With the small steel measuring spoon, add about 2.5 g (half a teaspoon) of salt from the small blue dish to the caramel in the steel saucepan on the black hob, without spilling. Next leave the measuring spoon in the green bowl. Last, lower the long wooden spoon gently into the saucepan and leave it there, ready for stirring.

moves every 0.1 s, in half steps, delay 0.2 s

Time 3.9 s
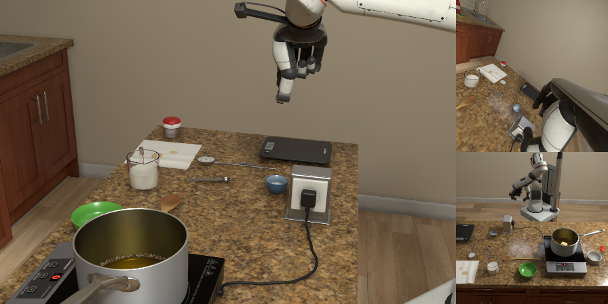C524 R529589531498599510511490599026t523532658i524597657m509562605r486557594l470555585e629547469

R485564579501506494500t500502500
R484562578501504494500t500503500
R484564578i500498499
R485564579501502498500t501505499i501495499m500500497r500501498l501501498
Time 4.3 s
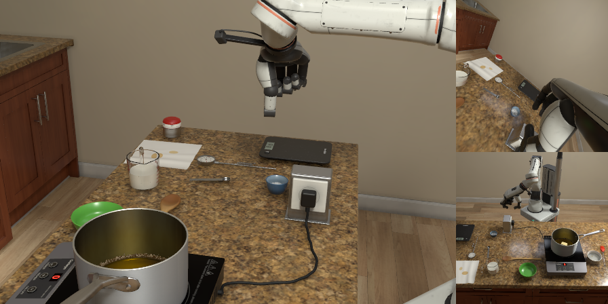C524 R526601546505599509515491598023t523535655i524596657m509562605r486557594l470555585e621548473

R486564577501500498500t500501500i500498500m500501500r500501500l501500500
R484566577501498498500i500501500m500500501r500500501
R486566573t500499500
R488568574502498501500
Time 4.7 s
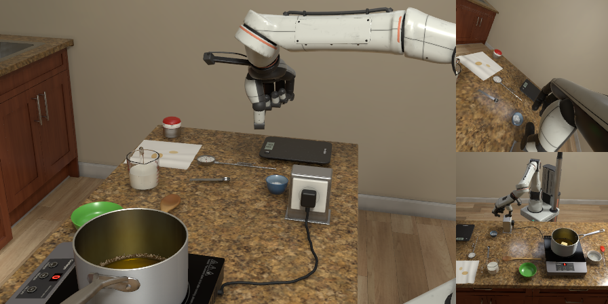C524 R522616564509599507516492598017t524539654i524593656m509562603r486557593l470556584e610551480

R487570571502496501500
R488572565500496500500
R489570557499496502500
R492564551499496502500
